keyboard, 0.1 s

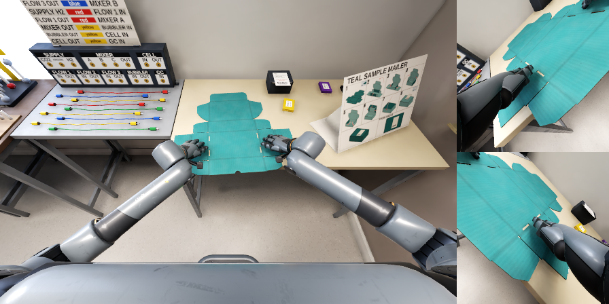R 200 626 407, 2 100 -5, -27 6 96, 30, tips 58 103 74, 33 143 96, 6 155 98, -22 144 97. L -141 626 380, 0 100 -5, -15 -5 -99, 29, tips 58 -103 74, 33 -143 96, 6 -155 99, -22 -145 97. Base. Head 0 55. Camera 1481, 0 82 57, 100 0 0

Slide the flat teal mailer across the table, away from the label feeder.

R> a4 f1 s8 x15 L> a4 s5 x15 middle 0 1 0
